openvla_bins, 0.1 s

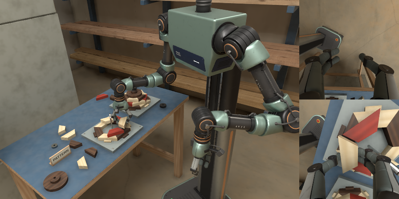R -160 129 1383, 5 86 50, -99 -2 13, 36, tips 0 -26 145, 12 26 147, -12 26 147. L 197 271 913, 6 87 50, -60 43 -68, 48, tips 0 33 146, 12 -32 147, -12 -32 147. Base. Camera 883, -6 -86 -50

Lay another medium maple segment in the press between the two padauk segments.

129 128 129 128 128 128 42 128 128 128 128 128 128 128 128 128 128 128 128 128 128 128 98 128 128 128 128 128 128 128 128 128 128 128 128
